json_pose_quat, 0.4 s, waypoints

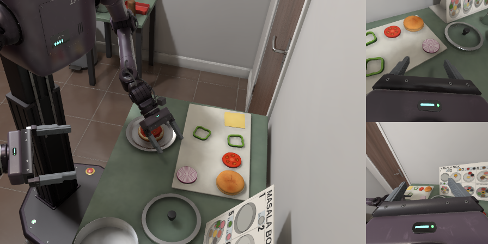R 425 -293 413, 63 77 -7, 75 -63 -20, 110. L 434 130 79, 78 -15 -61, -20 -98 -1, 91. Base. Camera 892 -634 1053, -34 63 -70, 83 55 9
{"right": {"position": [0.425, -0.293, 0.413], "rotation": [0.350, -0.689, -0.246, -0.585], "gripper": 0.110}, "left": {"position": [0.434, 0.130, 0.079], "rotation": [0.041, 0.891, -0.091, 0.442], "gripper": 0.091}, "base": [0.000, 0.000, 0.000]}

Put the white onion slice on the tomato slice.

{"right": {"rotation": [0.351, -0.689, -0.246, -0.584]}, "left": {"position": [0.498, 0.103, 0.077], "rotation": [0.062, 0.882, -0.121, 0.451]}}
